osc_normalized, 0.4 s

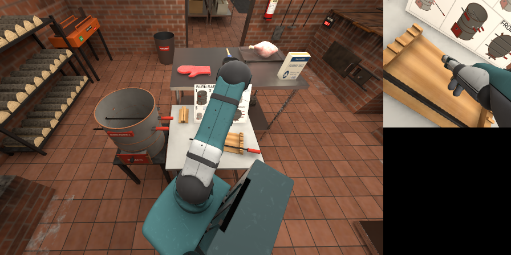R 159 -413 809, -14 34 -93, 28 -89 -37, 0, tips 65 96 80, 23 80 105, 5 84 111. Base. Head -53 52. Camera -15 114 1630, 37 -48 -79, -79 -61 0

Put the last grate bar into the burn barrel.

[-0.461, -0.126, -0.133, -0.109, 0.062, -0.027, 1.00, 0.000, 0.000, 0.000, 0.000, 0.000, 0.000, 0.000, 0.000, 0.000, 0.000, 0.000, 0.000, 0.000, 0.000]
